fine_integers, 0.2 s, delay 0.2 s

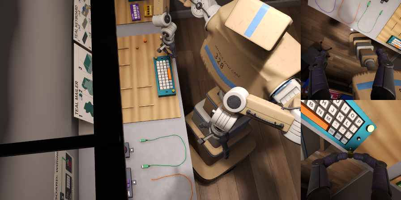R 110 -420 66, -1 0 -100, 16 -99 0, 10, tips 0 -15 129, 0 12 130. L 353 207 472, 0 0 -100, 0 -100 0, 126, tips 0 75 146, 0 -74 147. Base. Camera 721 395 1633, -21 -37 -91, -83 56 -3
10959,-42031,6563,-31305,-2567,203,1013,0,-1462,12943,0,1211,13040,35261,20700,47233,-31411,-2,34,12610,0,7455,14602,0,-7401,14657,0,0,0

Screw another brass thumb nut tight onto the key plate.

11223,-42004,5617,-31302,-2570,209,0,0,-643,12504,0,-165,12143,35269,20702,47230,-31422,-3,20,12610,0,7455,14602,0,-7401,14657,20,14,-2
